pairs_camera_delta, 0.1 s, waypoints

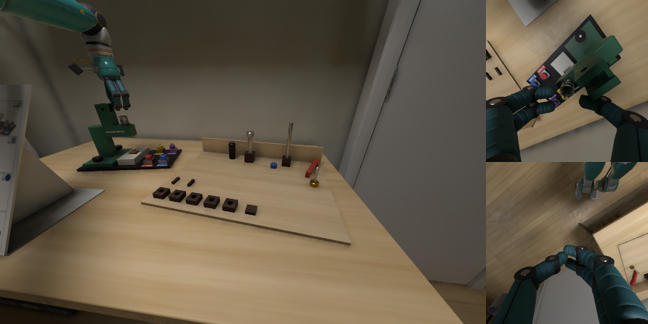R 352 -28 -98, 0 90 44, -80 -27 54, 0, tips 0 -7 145, 12 3 146, -12 3 146. L -408 -173 539, 5 91 41, -75 -23 62, 31, tips 0 25 129, 12 -24 131, -12 -23 131. Base. Head 37 26. Camera 268, 0 -90 -44

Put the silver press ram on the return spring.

R: position x=+0 y=+0 z=+0 rotation rx=-0.2 ry=+0.3 rz=-0.2 grip=+1 thumb thumb_x=+0 thumb_y=+1 thumb_z=+0 index index_x=+0 index_y=-1 index_z=-1 middle middle_x=+0 middle_y=-1 middle_z=-1 | L: position x=+68 y=+6 z=+1 rotation rx=+1.3 ry=+19.5 rz=+9.5 grip=+6 thumb thumb_x=+0 thumb_y=+3 thumb_z=+0 index index_x=+0 index_y=-3 index_z=+0 middle middle_x=+0 middle_y=-3 middle_z=-1 | base forward=+0 left=+0 turn_left=+0.0 | head pan=-0.4 tilt=-0.3
